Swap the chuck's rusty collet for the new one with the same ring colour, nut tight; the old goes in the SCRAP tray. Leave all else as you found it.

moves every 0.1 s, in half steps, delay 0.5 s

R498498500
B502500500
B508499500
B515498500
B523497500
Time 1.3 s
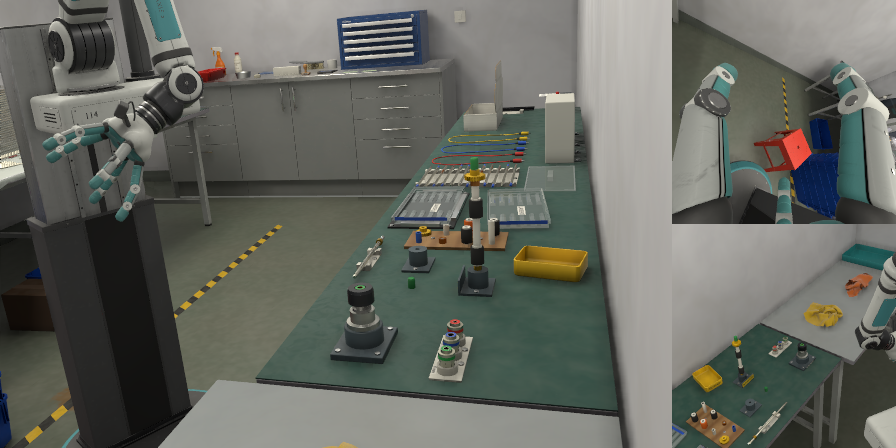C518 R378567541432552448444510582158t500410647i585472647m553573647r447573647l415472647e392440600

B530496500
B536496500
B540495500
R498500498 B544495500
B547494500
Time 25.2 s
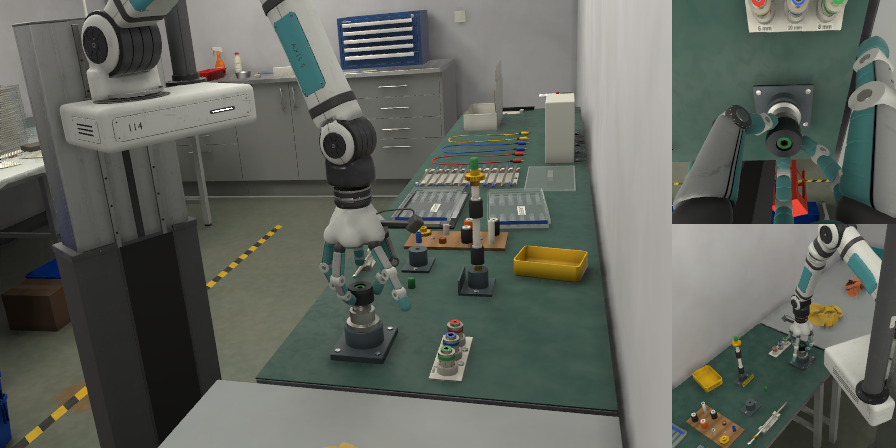C518 R497617506500600500408499462039t500474646i607465635m515523646r483523646l394466635e456464534

R498496498500396500500
R498496498500396500500l499500499
R498496498500396500500
R500496498500396500500
R500496498500396500500
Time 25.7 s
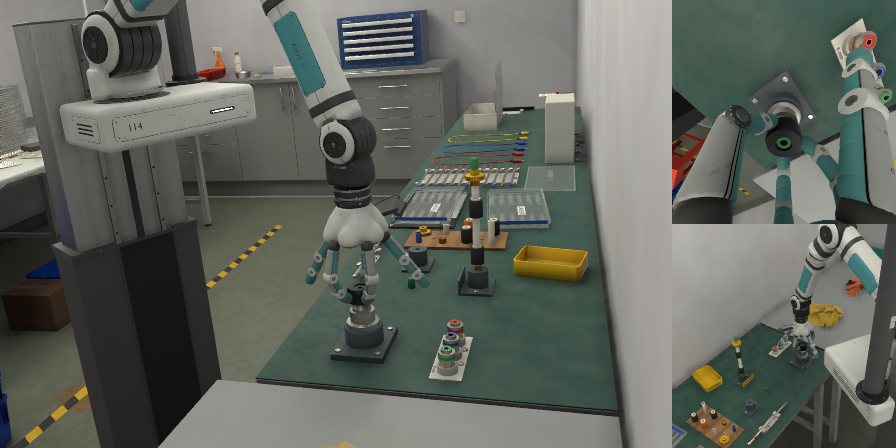C518 R496617506500600499482499402039t500474646i600467640m515523646r483522646l401468641e456464534

R500496498500396498500
R500494500500396498500
R500494500500394500500
R500494500500394500500
R500494500500396500500
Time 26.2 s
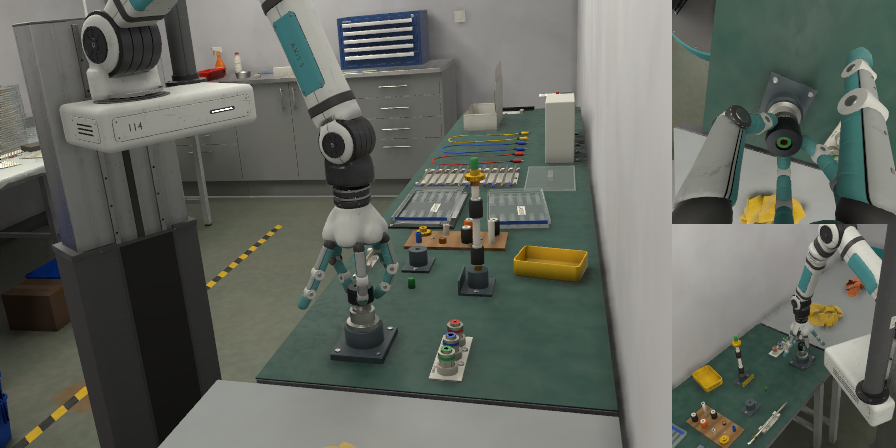C518 R496617506500600500572500431038t500474646i600468640m516522646r484522646l405469643e456464534

R500494500500396500500
R500494500500396498500
R500494500500396498500
R500494500500396500500
R500494500500396500500r507490495
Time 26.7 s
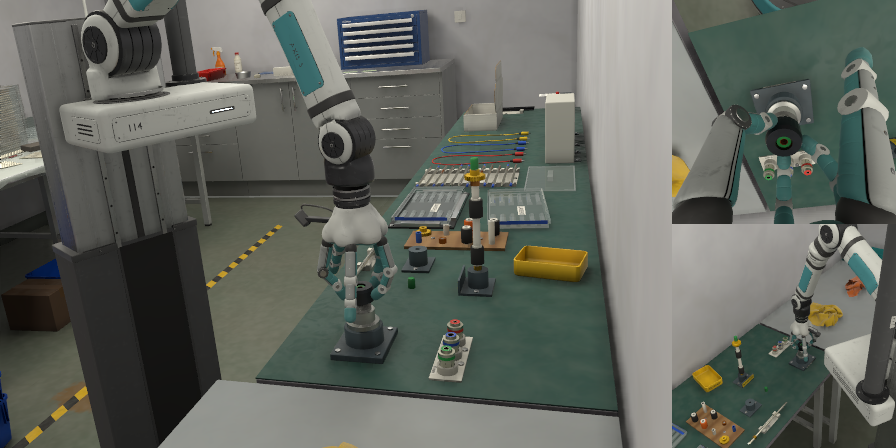C518 R496616506500600500597500523038t500473646i600468640m516522646r484522646l405469643e456464534

R498494500500396498500
R498494500500394498500
R498494500500394500500
R500494500500398500500
R500494500500432500500
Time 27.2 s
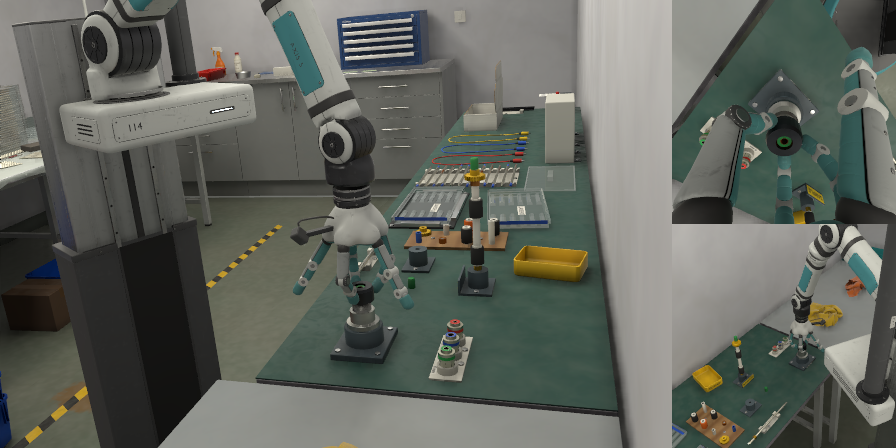C518 R496616506500600500535500594038t500473646i600468640m517522647r484523646l405469643e456464534

R498494500500474500500
hold
hold
R498496500500506498500t500509496m495492496r504493497l497499498
R498498500500516498500t500502499m499499499r501499499l499500500
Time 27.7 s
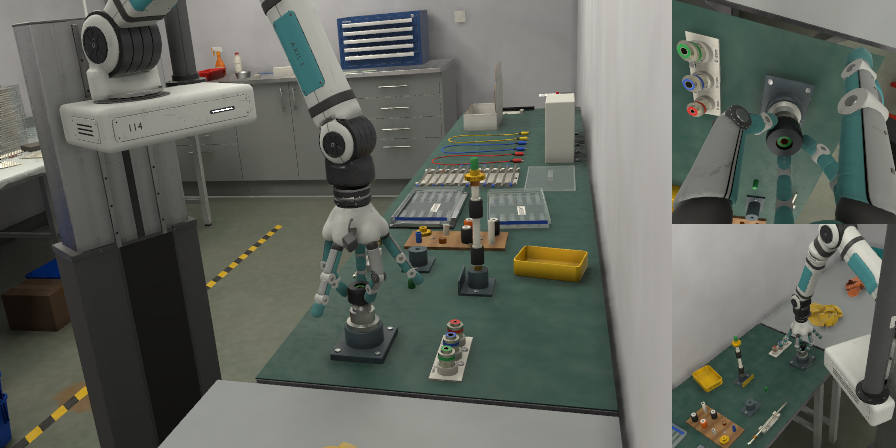C518 R496616506499600500441500581039t500474646i600468640m517522647r484523646l405469643e456464534

R498498500500538500500t500499500m500501500r499500500
R498498500500564500500r499500500
R498498500500584500500t500499500m500501500r499500500
R496498501502598500500t500499500r499501500l501500500
R496498501502604500500t500495500i502499498m502504500r497503500l497499498
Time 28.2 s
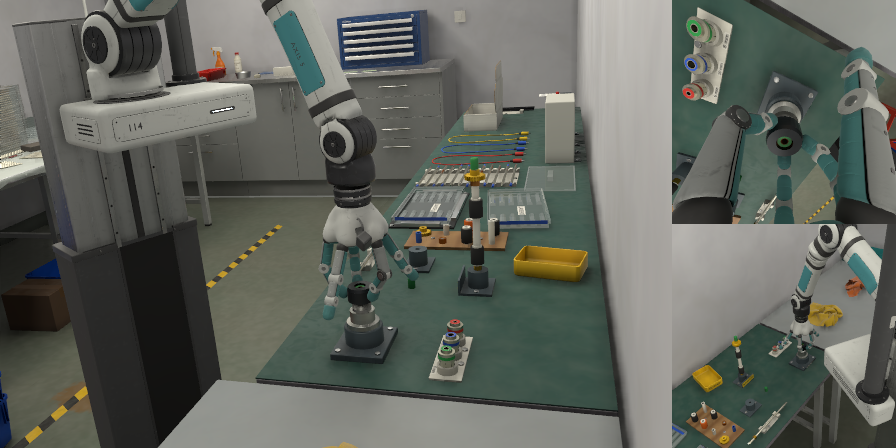C518 R496616506500600500433500575039t500474646i600468640m517522647r484523646l405469643e456464534

R496498501500604500500m502504499r498503500l498499499
R498498500500604500500i504499497m502503500r499502500l495498497
R498498500500604500500i508498494m500501500l491497493
R496498501500604500500i509497493r499500500l490497492
R496498501500604500500i508497493l493498494
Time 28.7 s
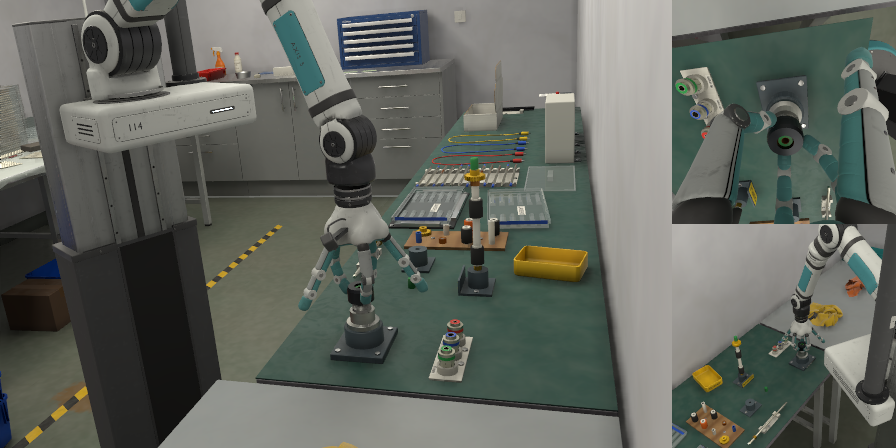C518 R497616506500600500491500600043t500471646i600468640m519524647r483524646l405469643e456464534

R498498500500606500500l494498495
R498498500500606500500i502499498l489496490
R498498500500604500500i503499497
R496498501500604500500l491497492
R496498501500604500500
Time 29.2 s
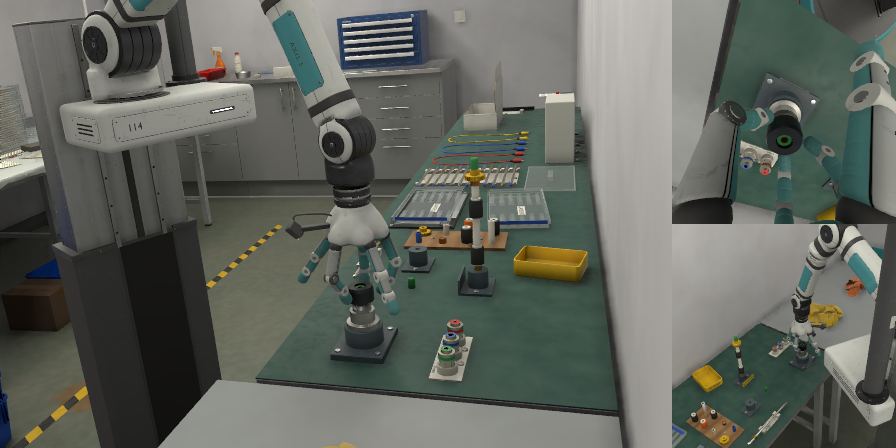C518 R497616506500600500578500562051t500467646i607465634m520528647r481527646l398467639e456464534

R498498500500604500500i503499497
R498498500500604498500l499500499
R498498500500604498500
R496498501500606500500
R498498500500606500500
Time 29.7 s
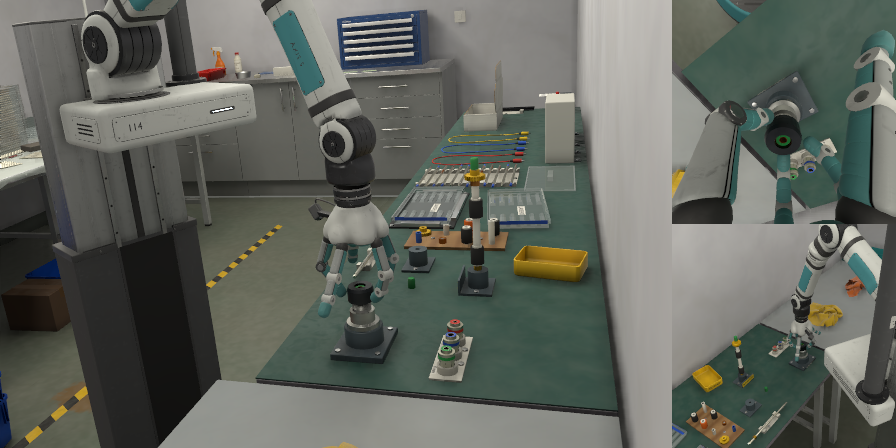C518 R497616506500600500595500468051t500467646i611464631m520528647r480527646l390464632e456464534

R498498500500604500500
R498498500500604500500
R496498501500604498500
R496498501500604498500
R498498498500604500500
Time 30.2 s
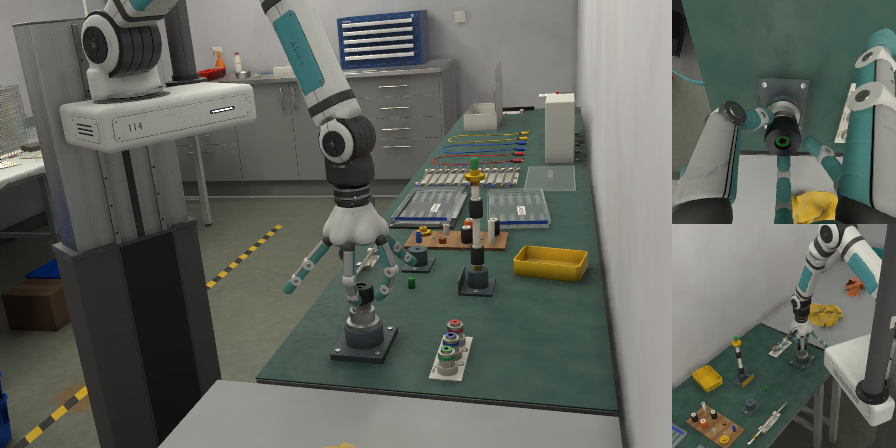C518 R497616506500600499525499403051t500467646i612464630m520528647r480527646l387463629e456464534

R498498498500604500500
R498498500500604500500t500501500i501500499m499498500r501500500
R498498500500604498500t500504500m497496500r503497500
R498498500500604498500t500507500m497495500r505494500
R496498501500570500500t500504500m497495500r503496500
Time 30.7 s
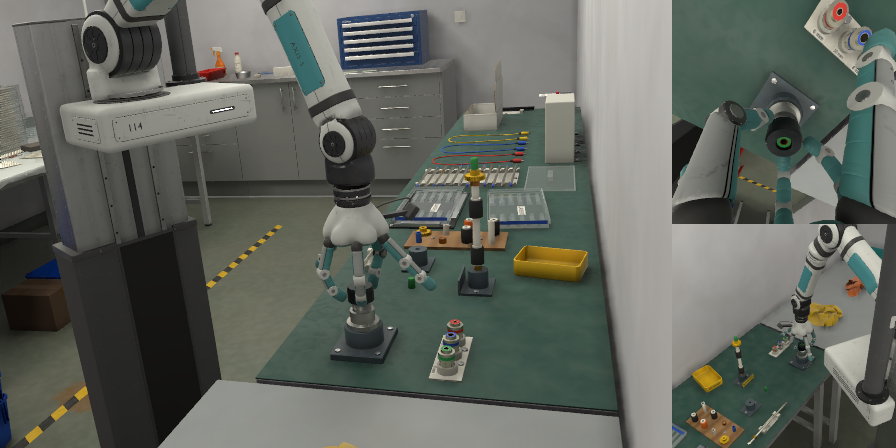C518 R496616506500600500433500426051t500467646i612463630m520528647r480527646l387463629e456464534

R496498501500520500500t500505500m497495500r499500500
R498498500500474500500t500502499m498498499r501498499
R498498500500444500500t500508497i501500499m495495497r505493497l503501503
R498498500500420500500t500511494i497501503m494491494r508489495l506502505
R498498500500404500500t500511495i494502505m494490495l506502505
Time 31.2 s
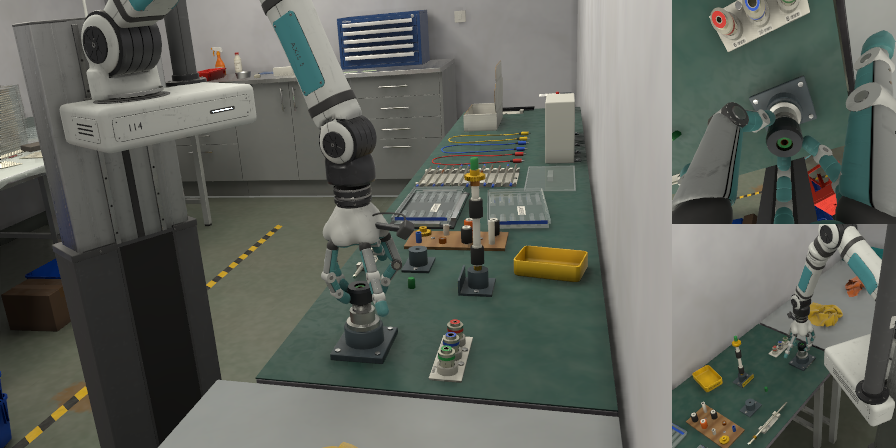C518 R497616506500600500401500516044t500471646i611464631m518525647r482525647l387463629e456464534

R498496500500396500500t500513494i493502505m494489495r508489495l506502505
R498496500500396500500t500514493i494502505m493488494r509488494l506502505
R498496500500396500500t500515492i494502504l506502505
R498496500500394498500i494502504l506502504
R498496500500394498500t500515493i496501503l505502504
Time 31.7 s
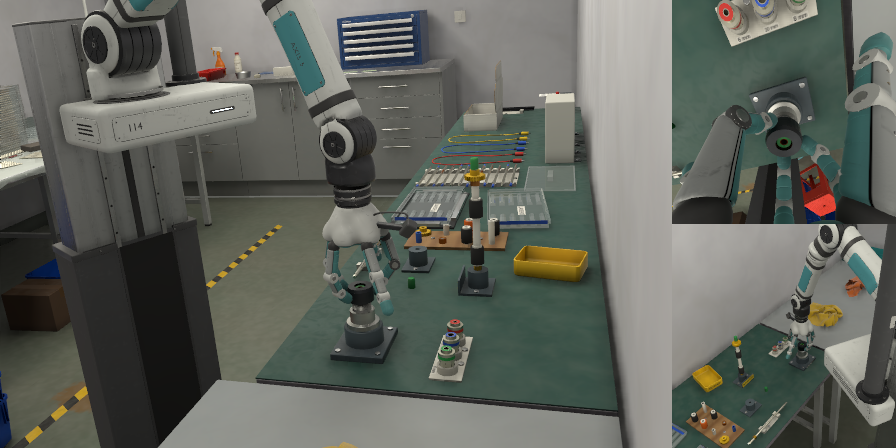C518 R496616506499600500401499489039t500473646i609465633m516523647r483523647l390464632e456464534

R498496500500396500500i496501502l504501503
R498496498500396500500
R498496498500396500500i499500500l500500499
R498496498500396500500i497501501
R498496500500394500500i496501502
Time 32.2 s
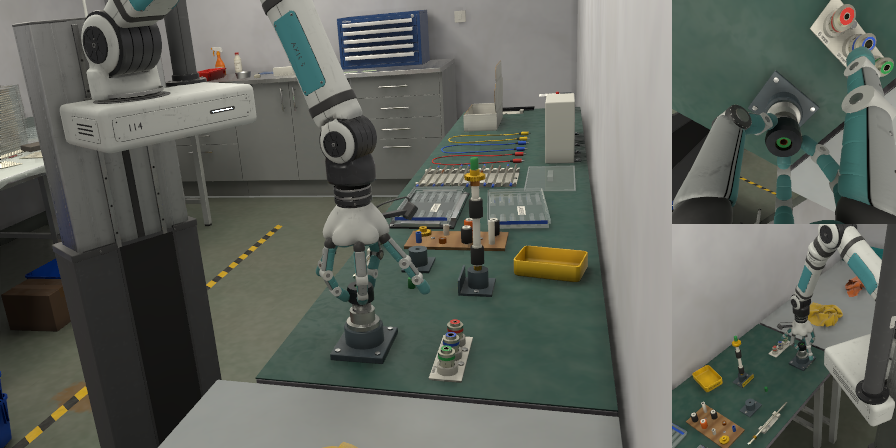C518 R497616506500600500455500411038t500474646i599468640m516522647r483523647l399467639e456464534

R498496498500394500500
R498494498500396500500i496502502r509489494
R500494500500396500500
R500494500500396498500
R500494498500394498500
